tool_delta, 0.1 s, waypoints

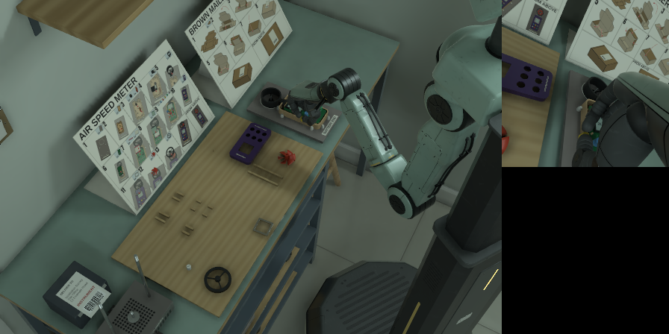R 137 1439 1224, -1 100 -2, -63 1 78, 0, tips 22 42 129, 25 67 131, 8 53 80, -13 50 72. Base. Camera 2288, -1 81 59, 100 1 0

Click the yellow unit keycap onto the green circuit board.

R447527506500498532501t500504498i500496498m500499501r500499501 B500500500
